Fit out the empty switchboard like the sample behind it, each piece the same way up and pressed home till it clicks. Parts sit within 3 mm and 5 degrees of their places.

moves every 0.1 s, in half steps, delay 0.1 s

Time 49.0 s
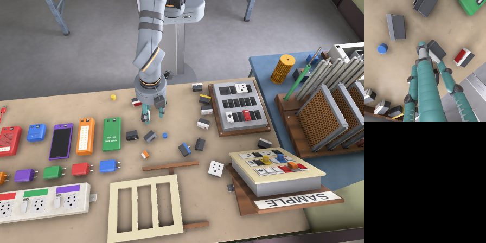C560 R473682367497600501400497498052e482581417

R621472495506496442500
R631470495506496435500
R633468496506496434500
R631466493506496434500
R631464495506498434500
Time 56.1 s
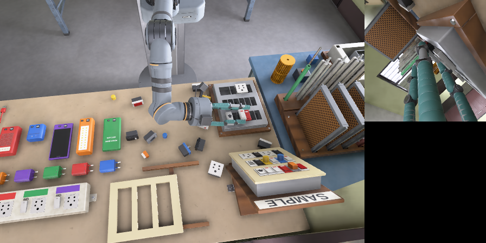C560 R553675363596523512477597498054e483618398

hold
hold
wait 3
R500486500
R496476499501500502508
R473482493506502516500
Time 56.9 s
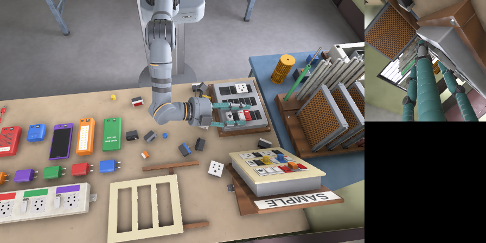C560 R553673363596523512477597498059e483616399

R446494485511506530500
R416500475518512546500
R394502472522516559500
R385504467521522565500
R383508467521526565500
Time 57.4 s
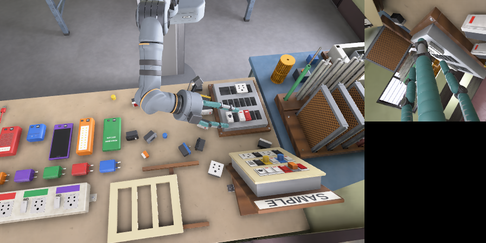C560 R533672358582557509443580516067e476600404

R383510467517530564500
R381514466515532565500
R383516467511534564500
R383518467507536564500
R381518466503536563500
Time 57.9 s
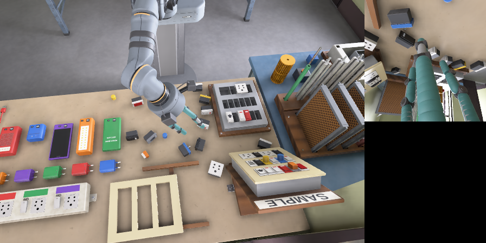C560 R500675349538593501418533547067e477595406

R386518468500536560500
R406518472496532550500
R433518479495522538500
R463512491497512522500
R488506497
